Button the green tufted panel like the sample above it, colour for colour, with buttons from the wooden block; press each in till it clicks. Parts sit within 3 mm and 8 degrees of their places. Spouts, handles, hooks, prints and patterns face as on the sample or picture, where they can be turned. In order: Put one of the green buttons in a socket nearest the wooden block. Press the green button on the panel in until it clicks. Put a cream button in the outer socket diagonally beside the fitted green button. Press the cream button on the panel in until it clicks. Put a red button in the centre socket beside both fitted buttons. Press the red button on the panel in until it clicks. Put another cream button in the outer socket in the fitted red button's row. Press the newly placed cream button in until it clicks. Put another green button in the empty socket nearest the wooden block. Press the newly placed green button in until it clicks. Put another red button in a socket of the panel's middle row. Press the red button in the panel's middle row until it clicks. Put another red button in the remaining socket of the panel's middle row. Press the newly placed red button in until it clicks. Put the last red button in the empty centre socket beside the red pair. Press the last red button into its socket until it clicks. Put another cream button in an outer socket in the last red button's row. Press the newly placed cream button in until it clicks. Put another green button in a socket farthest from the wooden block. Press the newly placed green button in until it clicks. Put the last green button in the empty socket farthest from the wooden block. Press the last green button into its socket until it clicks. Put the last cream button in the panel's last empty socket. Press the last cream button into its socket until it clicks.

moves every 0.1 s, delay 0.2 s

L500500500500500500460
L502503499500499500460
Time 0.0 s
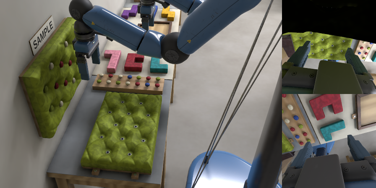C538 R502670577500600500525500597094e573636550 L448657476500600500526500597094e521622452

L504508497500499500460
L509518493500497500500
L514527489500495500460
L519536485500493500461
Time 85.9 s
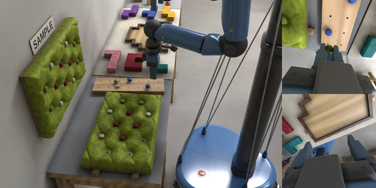C538 R516670645500600500540500592094e582636608 L503701518501600502515498599020e578640490

L476501450
L477500450
L476500450
L476501450
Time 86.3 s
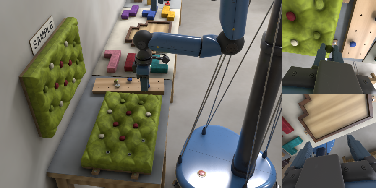C538 R516670645500600500540500592094e582636608 L494701499501600502515498599020e572641494

L476501449
L476500449
L477500450
L476500450
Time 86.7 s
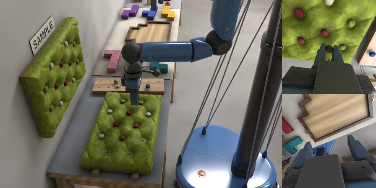C538 R516670645500600500540500592094e582636608 L484701477500600501515499599020e560641493

L476500450
L476500450
L476500450
L477500451
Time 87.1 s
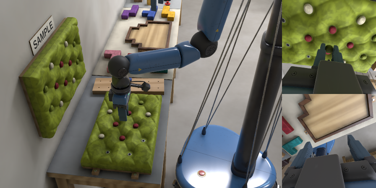C538 R516670645500600500540500592094e582636608 L472701453501600501515499599020e545638485

L480503455
L483507462
L487511474
L492513485
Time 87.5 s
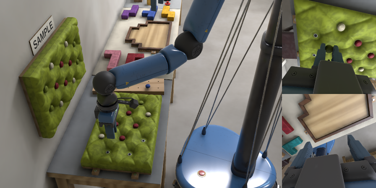C538 R515670645500600500540500592094e582636608 L463703433501600501515499599020e531631473

L497509493
hold
hold
hold
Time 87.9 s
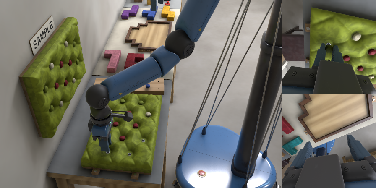C538 R515670645500600500540500592094e582636608 L461707429500600501515499599020e526628469

L500503501
L500506501499500500500
L500507500
L501506500500500500512
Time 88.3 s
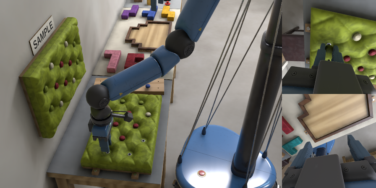C538 R516670645500600500540500592094e582636608 L461708429500600500515500599020e526628470

hold
hold
hold
L500500500
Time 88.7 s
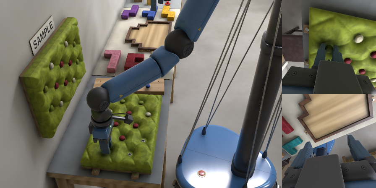C538 R515670645500600500540500592094e582636608 L461710429500600500515500599020e526628469

hold
hold
L500500500500500500468
hold
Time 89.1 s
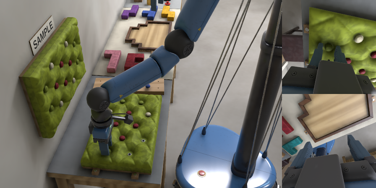C538 R515670645500600500540500592094e582636608 L461710429500600500515500599032e526628469

hold
hold
hold
hold
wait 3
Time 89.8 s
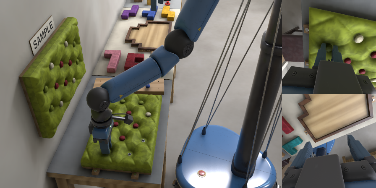C538 R516670645500600500540500592094e582636608 L461710429500600500515500599004e526628469

hold
L501500500
L501503500
L501507500
L501509500
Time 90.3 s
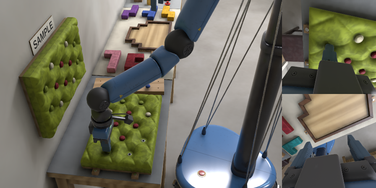C538 R516670645500600500540500592094e582636608 L461710429500600500515500599000e526628469

L502512500
L501512500500500500500
hold
hold
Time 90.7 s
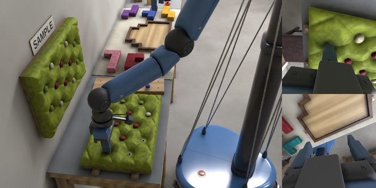C538 R516670646500600500540500592094e582636608 L461711429499600499515501599000e525627469

L501500500
L501490501500500499530
L501487503500501500500
L503491509499502499500
